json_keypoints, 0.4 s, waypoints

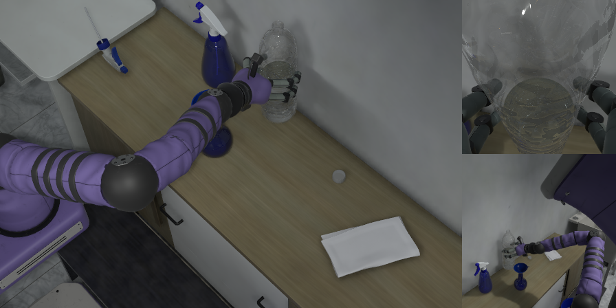R 682 -172 194, 89 16 -42, 17 -99 0, 78, tips 18 -48 147, 18 46 147, -18 47 147, -18 -48 147. Camera -142 -1020 1552, 36 45 -82, 74 -68 -6
{"arm": {"points": [574.6, -191.3, 245.2, 673.3, -124.3, 194.5, 690.0, -220.7, 194.0], "thumb": [18.3, -48.2, 146.9], "index": [18.4, 45.7, 147.0], "middle": [-18.4, 46.9, 147.0], "ring": [-18.4, -48.3, 146.8]}}

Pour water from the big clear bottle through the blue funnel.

{"arm": {"points": [557.1, -218.0, 249.1, 657.0, -158.2, 198.5, 671.3, -240.2, 198.1], "thumb": [18.4, -37.6, 146.7], "index": [18.4, 24.3, 144.6], "middle": [-18.4, 24.3, 144.7], "ring": [-18.4, -24.7, 144.7]}}
